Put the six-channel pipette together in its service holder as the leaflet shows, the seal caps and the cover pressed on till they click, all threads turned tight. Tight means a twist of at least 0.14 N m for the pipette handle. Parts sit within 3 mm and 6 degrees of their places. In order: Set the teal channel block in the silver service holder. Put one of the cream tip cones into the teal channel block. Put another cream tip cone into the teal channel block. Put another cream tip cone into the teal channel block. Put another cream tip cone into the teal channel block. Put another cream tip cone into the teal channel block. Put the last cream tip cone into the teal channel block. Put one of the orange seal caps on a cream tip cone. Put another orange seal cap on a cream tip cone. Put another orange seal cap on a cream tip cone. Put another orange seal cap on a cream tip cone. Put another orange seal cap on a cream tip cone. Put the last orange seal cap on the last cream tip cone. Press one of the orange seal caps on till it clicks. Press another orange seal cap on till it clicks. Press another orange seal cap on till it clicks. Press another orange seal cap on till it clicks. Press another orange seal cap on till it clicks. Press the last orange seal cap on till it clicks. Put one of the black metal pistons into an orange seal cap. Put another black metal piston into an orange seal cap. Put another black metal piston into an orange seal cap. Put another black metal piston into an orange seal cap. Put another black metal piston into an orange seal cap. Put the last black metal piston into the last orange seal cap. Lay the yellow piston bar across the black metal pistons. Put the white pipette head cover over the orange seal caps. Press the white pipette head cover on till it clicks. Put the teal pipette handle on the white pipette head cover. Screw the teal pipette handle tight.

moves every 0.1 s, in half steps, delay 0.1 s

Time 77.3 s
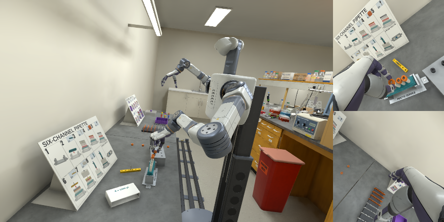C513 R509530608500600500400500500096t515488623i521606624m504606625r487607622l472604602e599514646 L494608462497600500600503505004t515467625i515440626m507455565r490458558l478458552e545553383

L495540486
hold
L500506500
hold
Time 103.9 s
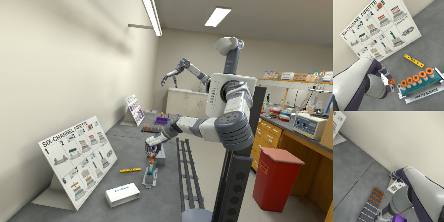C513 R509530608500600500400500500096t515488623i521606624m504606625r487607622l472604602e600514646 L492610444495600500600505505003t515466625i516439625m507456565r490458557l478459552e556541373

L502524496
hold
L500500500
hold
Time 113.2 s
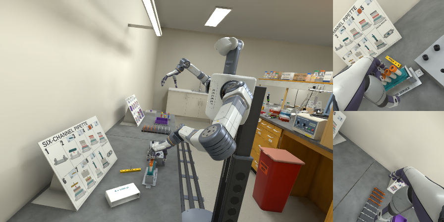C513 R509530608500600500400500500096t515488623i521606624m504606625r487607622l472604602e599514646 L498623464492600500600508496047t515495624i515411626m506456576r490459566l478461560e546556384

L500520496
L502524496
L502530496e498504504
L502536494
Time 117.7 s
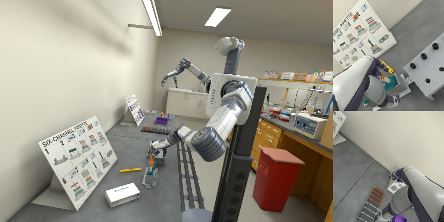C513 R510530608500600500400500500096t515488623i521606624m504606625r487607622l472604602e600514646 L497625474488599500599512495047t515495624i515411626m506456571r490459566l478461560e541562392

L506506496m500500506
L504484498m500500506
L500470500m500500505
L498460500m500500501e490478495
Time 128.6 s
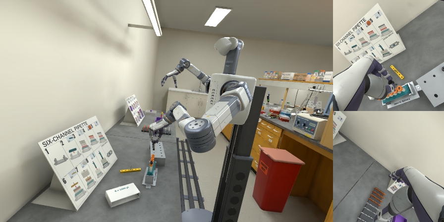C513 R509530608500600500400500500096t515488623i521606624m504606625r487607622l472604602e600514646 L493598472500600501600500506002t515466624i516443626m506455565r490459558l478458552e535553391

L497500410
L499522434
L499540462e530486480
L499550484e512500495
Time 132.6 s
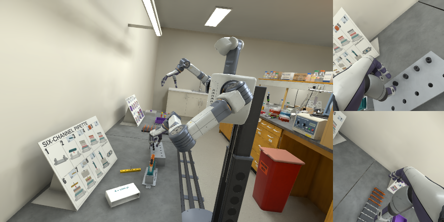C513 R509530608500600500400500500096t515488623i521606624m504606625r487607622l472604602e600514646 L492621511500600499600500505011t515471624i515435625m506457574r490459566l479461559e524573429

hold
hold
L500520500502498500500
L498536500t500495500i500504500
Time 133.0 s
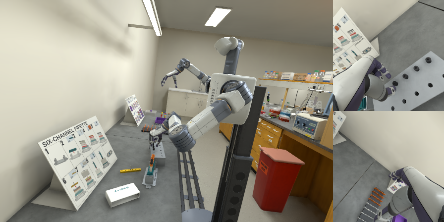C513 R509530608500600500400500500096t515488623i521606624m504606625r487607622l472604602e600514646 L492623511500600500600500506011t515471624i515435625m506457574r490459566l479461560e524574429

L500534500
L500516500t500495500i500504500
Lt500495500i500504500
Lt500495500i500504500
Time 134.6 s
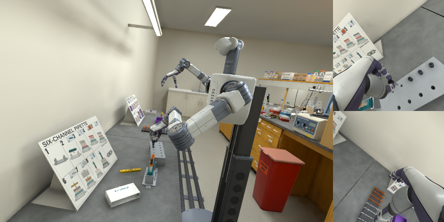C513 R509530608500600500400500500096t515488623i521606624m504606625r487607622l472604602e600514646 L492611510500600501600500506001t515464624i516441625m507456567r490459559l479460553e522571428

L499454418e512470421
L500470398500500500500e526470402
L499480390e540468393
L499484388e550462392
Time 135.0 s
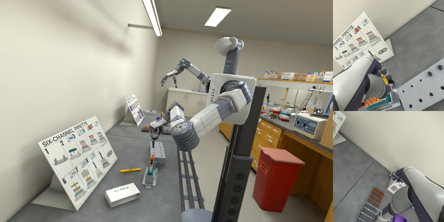C513 R509530608500600500400500500096t515488623i521606624m504606625r487607622l472604602e600514646 L492602493500600500600500506001t515464624i516441625m507456564r490458557l478459552e524565414

L499484388e558456393
L501486390e566452396
L499488390e573446404
L500502402
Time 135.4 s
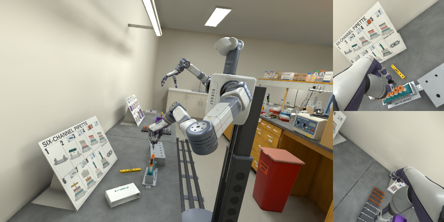C513 R509530608500600500400500500096t515488623i521606624m504606625r487607622l472604602e600514646 L492599467500600500600500506001t515464624i516441625m507456564r490458557l478459552e539553387

L500520428
L500534456
L498536480
L498528496
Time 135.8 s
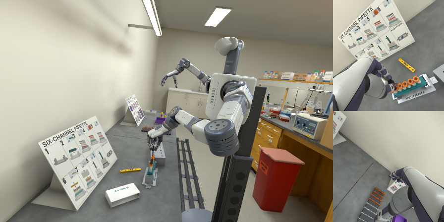C513 R509530608500600500400500500096t515488623i521606624m504606625r487607622l472604602e600514646 L492603457500600501600500506001t515464624i516441625m507456564r490458557l478459552e548550380

L498514502
hold
hold
hold
L502506502
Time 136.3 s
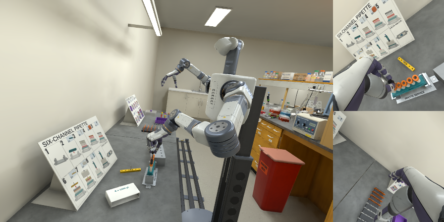C513 R509530608500600500400500500096t515488623i521606624m504606625r487607622l472604602e600514646 L492606457500600500600500506001t515464624i516441625m507456564r490458557l478459552e549551380

L502514502
L502526500498500500500
L500534500
L502538500
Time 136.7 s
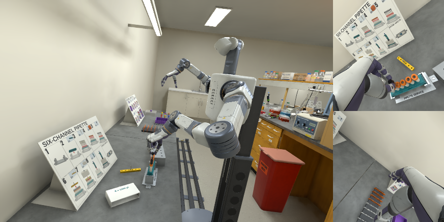C513 R509530608500600500400500500096t515488623i521606624m504606625r487607622l472604602e599514646 L492609457500600500600500506001t515464624i516441625m507456564r490458557l478459552e549552381

L500534500
L500522500
hold
hold
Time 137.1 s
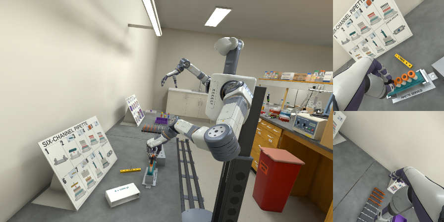C513 R509530608500600500400500500096t515488623i521606624m504606625r487607622l472604602e599514646 L493615457500600500600500506001t515464624i516441625m507456564r490458557l478459552e550555382

hold
L500498500t500497499i500503499
L500494500t499500500i500501500
L500476500t500502500i500498500
L500460502t500504500i500496500e492480495
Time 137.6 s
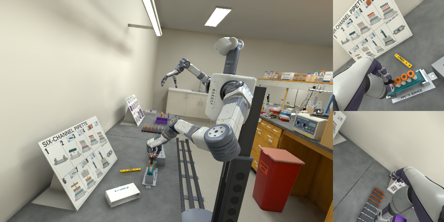C513 R509530608500600500400500500096t515488623i521606624m504606625r487607622l472604602e599514646 L493614457500600500600500506002t515466624i516440625m507456564r490458557l478459552e549554381

L499458516
L499468536t500504500m500500502r500501502l500501501
L499486568m500501505r500500503l501502503
L497504593m500500504r500501503l501502503
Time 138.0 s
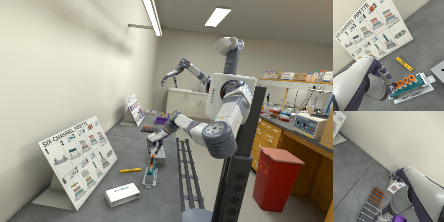C513 R509530608500600500400500500096t515488623i521606624m504606625r487607622l472604602e600514646 L493608460500600500600500506008t515469624i516436625m507456565r490459558l478459553e546553383

L498516606i499499500m500500502l500501505e435552587
L499518608m500500502r500500502l500500504e437546593
L499516608r500500502
L499516608m500500502r500500502
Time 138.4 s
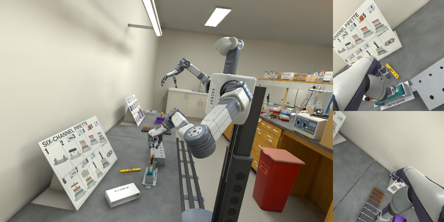C513 R509530608500600500400500500096t515488623i521606624m504606625r487607622l472604602e600514646 L492610483500600500600500506010t515471624i515435625m507457569r490459562l478461558e531565404

L499516608m499500502r500500502l501500501
L499518610m499500502r500500502e464528605
L499518608m500500502r500500502
L498518604m500500502r500500502
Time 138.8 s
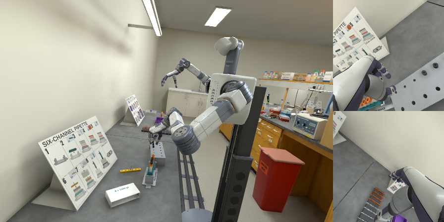C513 R509530608500600500400500500096t515488623i521606624m504606625r487607622l472604602e599514646 L492613502500600499600500506010t515471624i515435625m506457571r490459564l479461559e525571420

L501528584m500500502
L501536558m500499502
L500534528
L499524510502502502500
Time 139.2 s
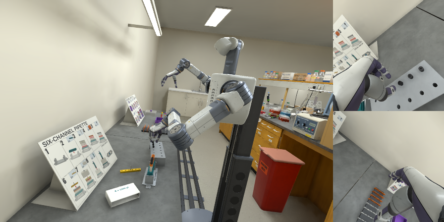C513 R509530608500600500400500500096t515488623i521606624m504606625r487607622l472604602e599514646 L491618519500600499600500506010t515471624i515435625m506457574r490460566l479461560e523575438

L500514500
hold
hold
hold
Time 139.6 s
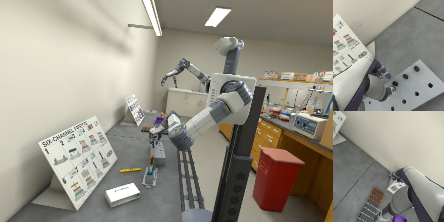C513 R509530608500600500400500500096t515488623i521606624m504606625r487607622l472604602e600514646 L491622520500600500600500505010t515471624i515435625m506456574r490460566l479461560e524576438

L500518500e500500500
L500534500500498498500t500496500i500504500e504504502
L500532498
L500516500t500496500i500505500
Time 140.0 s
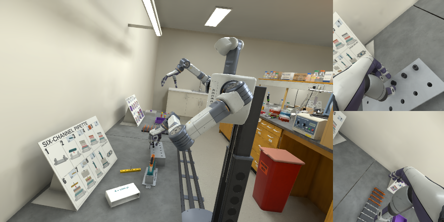C513 R509530608500600500400500500096t515488623i521606624m504606625r487607622l472604602e600514646 L491625520500600500600500506009t515470624i515436625m506456574r490460566l479461560e524576438

L498506500t500496500i501505500
Lt500496500i501505500
Lt500500499i500501500
Lt501496498i501505498m500500499r500500499l500500499
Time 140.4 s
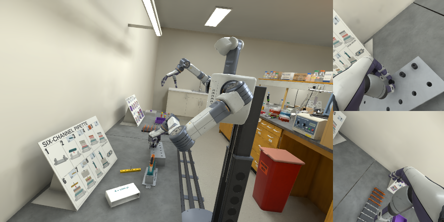C513 R509530608500600500400500500096t515488623i521606624m504606625r487607622l472604602e600514646 L491627520500600500600500506002t515466625i516441626m506456574r490460566l479461560e525577439

Lt501493498i501507498m500500497r500500497l500500497
Li501506498
Lt500495499i500505499m500500497r500500497l501500497
L502482500m500500497r500500497
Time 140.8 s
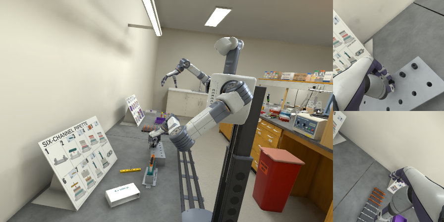C513 R509530608500600500400500500096t515488623i521606624m504606625r487607622l472604602e600514646 L491627520500600500600500506001t515465624i516442625m506456572r490460563l479461557e525577439

L500452500m500500497r500500497l500499498
L499432490i501505498m500500497
L500432472m500500497r499499498l500499499e484476473
L502444446e490476449
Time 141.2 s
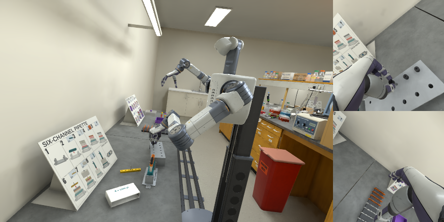C513 R509530608500600500400500500096t515488623i521606624m504606625r487607622l472604602e600514646 L491619520500600500600500506002t515465624i516442626m507456569r490460560l479460555e523575438

L500456420m500500498l500499499e500476424
L502464404t501494498i501506498r500499499e513476407
L502464400l500500499e518472402
L502464400m500500499r500499499e524468402
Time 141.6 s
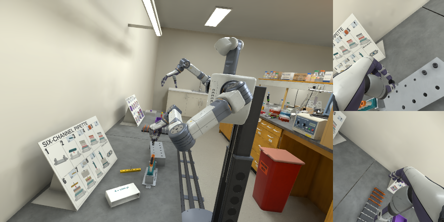C513 R509530608500600500400500500096t515488623i521606624m504606625r487607622l472604602e600514646 L492609506500600500600500506002t515465624i516442625m507456566r490459559l478459553e523570424

L502466402t500494498r500499499e530466403
L502466400e536460403
L502466402500502500500e544456404
L500468400e551452408
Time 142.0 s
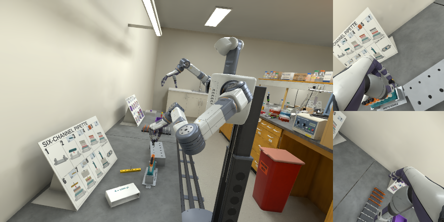C513 R509530608500600500400500500096t515488623i521606624m504606625r487607622l472604602e600514646 L492602485500600500600500506002t516465624i516442625m507456565r490458558l478459553e529563404

L500474402e557448411
L501492416
L501514440
L501536466
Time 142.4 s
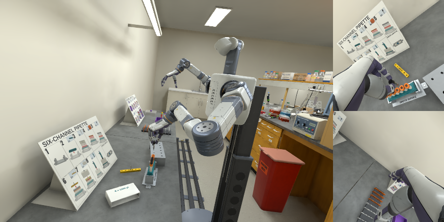C513 R509530608500600500400500500096t515488623i521606624m504606625r487607622l472604602e599514646 L493597466500600500600500505002t515465624i516442625m507456565r490457558l478459553e541554386

L501546486
L500540496
L500522500
hold
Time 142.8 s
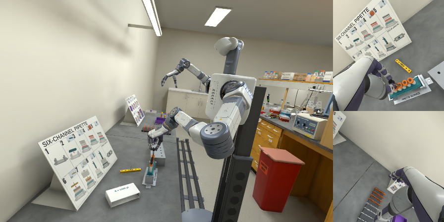C513 R509530608500600500400500500096t515488623i521606624m504606625r487607622l472604602e599514646 L493605461500600500600500505002t515465624i516442625m507456565r490457558l478459553e546554383

hold
L500508500500500502500
L500518500
L500528500502500502500
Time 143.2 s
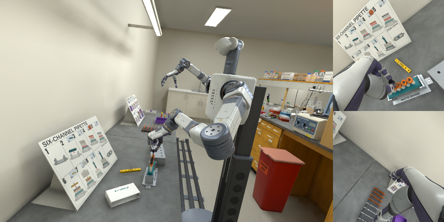C513 R509530608500600500400500500096t515488623i521606624m504606625r487607622l472604602e599514646 L493607461499600500600501505002t515465624i516442625m507456565r490457558l478459553e546555383

L500534500
L500538500
L500534500
L500522500
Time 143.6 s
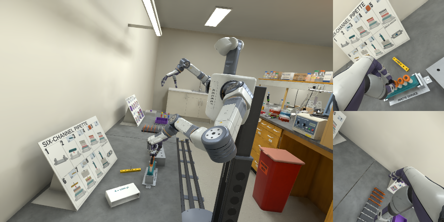C513 R509530608500600500400500500096t515488623i521606624m504606625r487607622l472604602e599514646 L493613461499600501600501505002t515465624i516442625m507456565r490457558l478459553e548557384

hold
hold
hold
L500498498t500497499i500503499
L500494498t500501500i500501500
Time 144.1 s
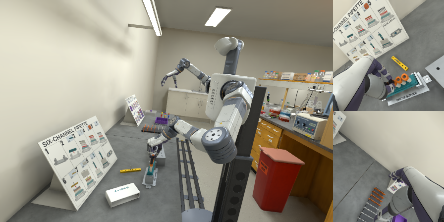C513 R509530608500600500400500500096t515488623i521606624m504606625r487607622l472604602e599514646 L493615461499600501600501505002t515465624i516442625m507456565r490457558l478459553e549558384

L500480500t500502500i500498500e492488499
L500466504t500504500i500496500e488484499
L500462520
L497468542t500502500i499497500m500500502r500501502l500500501
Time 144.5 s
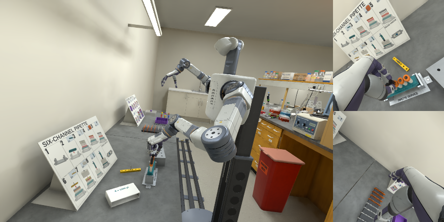C513 R509530608500600500400500500096t515488623i521606624m504606625r487607622l472604602e599514646 L493612461499600501600501505005t515468624i516440625m507456565r490457558l478459553e548556384

L498486574i499498500m500502504r500502504l500500503
L496502601t500501500m500502504r500500504
L497514615i500499500m500502504r500500503l500500503e434552606
L497516617498498498500i500499500m500500502r500500502e437546611
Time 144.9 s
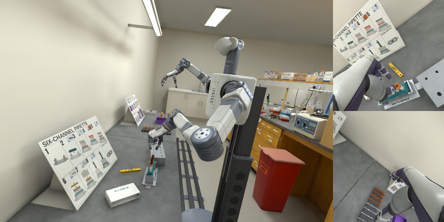C513 R509530608500600500400500500096t515488623i521606624m504606625r487607622l472604602e599514646 L492608474499600501600501505008t515470624i515436625m507458569r490459561l478459555e539563394

L497514617t500501501m500500502r500500502l500500502e445540615
L497514615m500500502r500500502e457536614
L497516615e465528613
L497516615m499499502r500501501l501501501e473522613
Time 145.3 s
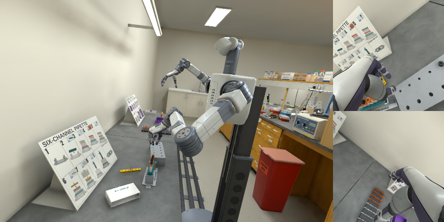C513 R509530608500600500400500500096t515488623i521606624m504606625r487607622l472604602e599514646 L491611498500600500600500506010t515471625i515435625m507458571r490459564l478459558e527571417

L497516615r500501501e479516614
L497518611500500500500
L497526591m500499501l500501501
L499536564m500499501
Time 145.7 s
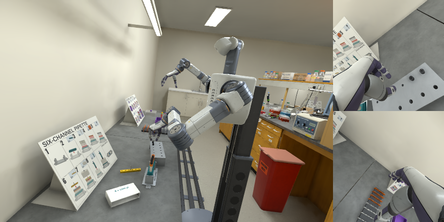C513 R509530608500600500400500500096t515488623i521606624m504606625r487607622l472604602e599514646 L490615521500600500600500506010t515471625i515435625m506458573r490460565l478460559e523575440

L499534532
L499526510l501500500
L500512500
hold
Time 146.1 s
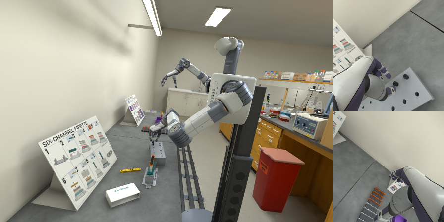C513 R509530608500600500400500500096t515488623i521606624m504606625r487607622l472604602e600514646 L490621530500600500600500506011t515471625i515435625m506457574r490460566l478461560e524577448

L500500500
hold
hold
L500518498
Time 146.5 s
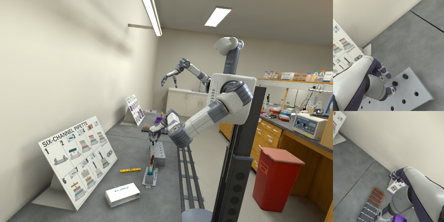C513 R509530608500600500400500500096t515488623i521606624m504606625r487607622l472604602e600514646 L490622530500600500600500506011t515471625i515435625m506457574r490460566l479461559e524577448

L498536498498502500500t500494500i500505500
L500534500e502504500
L500516502500500500500t500494500i500505500
Lt500494500i501505500
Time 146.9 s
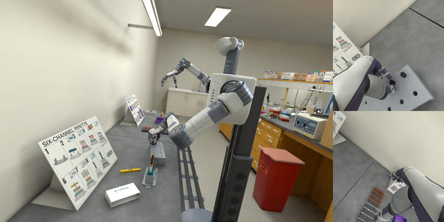C513 R509530608500600500400500500096t515488623i521606624m504606625r487607622l472604602e599514646 L490627530500600499600500505004t515467625i515439625m506457574r490460566l479461559e525578448

L500502500t501496499i501505500
Li501502499
Lt501492497i501506497m500500498r500500499l500500499
Lt501491497i501507497m500500497r500500497l500500497
